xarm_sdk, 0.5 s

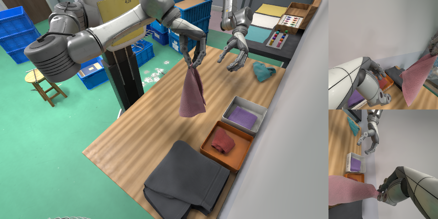R 628 -21 1238, 44 -33 -84, 59 80 0, 0, tips 17 42 135, 27 54 136, 6 54 137, -11 51 132. L 621 207 1118, -15 -76 -64, -98 19 0, 49, tips 13 -18 134, 25 -83 136, 7 -83 135, -12 -84 132. Base. Camera 955 -396 1601, -51 36 -78, 64 76 -7
right.set_servo_cartesian([627.5, -21.0, 1238.0, -179.7, 33.1, 143.7])
right.set_gripper_position(0)
right.move_thumb(17.0, 42.0, 135.2)
right.move_index(26.8, 54.1, 135.7)
right.move_middle(6.5, 53.7, 136.6)
right.move_ring(-11.2, 51.3, 131.7)
left.set_servo_cartesian([620.7, 207.5, 1117.8, -179.8, -50.4, -101.2])
left.set_gripper_position(400)
left.move_thumb(13.3, -18.4, 134.4)
left.move_index(24.9, -83.2, 135.6)
left.move_middle(6.7, -83.5, 135.3)
left.move_ring(-11.5, -84.1, 131.6)
base.move(0.0, 0.0, 0.0)

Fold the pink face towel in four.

right.set_servo_cartesian([627.4, -21.0, 1238.2, -179.7, 33.1, 143.7])
right.set_gripper_position(1)
right.move_thumb(19.0, 61.4, 127.9)
right.move_index(22.7, 42.8, 131.0)
right.move_middle(6.1, 46.1, 132.5)
left.set_servo_cartesian([620.5, 207.6, 1117.9, -179.8, -50.4, -101.2])
left.set_gripper_position(401)
left.move_thumb(13.2, -18.6, 134.4)
left.move_index(24.9, -82.8, 135.6)
left.move_middle(6.7, -83.0, 135.3)
left.move_ring(-11.5, -83.8, 131.6)
